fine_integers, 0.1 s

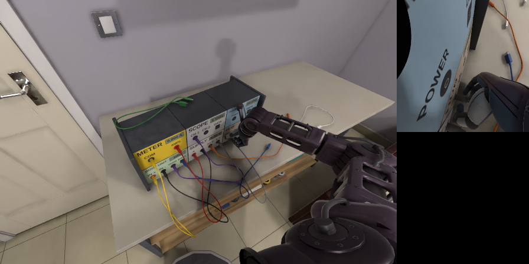R 489 -314 839, 39 60 -70, 3 -77 -64, 11, tips 14 23 91, 14 57 91, 6 36 61, -8 34 52, -18 33 47. Base. Head -22 47. Camera 125 -33 1362, 64 -25 -73, -37 -93 0
48913,-31410,83904,-24002,1391,-5075,1112,1377,2281,9057,1430,5666,9127,557,3640,6145,-842,3381,5210,-1850,3289,4680,0,0,0,-3796,8175

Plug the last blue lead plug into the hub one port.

48858,-31483,83950,-23998,1383,-5092,1113,1386,2286,9060,1430,5583,9117,557,3656,6206,-842,3391,5483,-1765,3285,4828,3,-5,4,-3798,8175
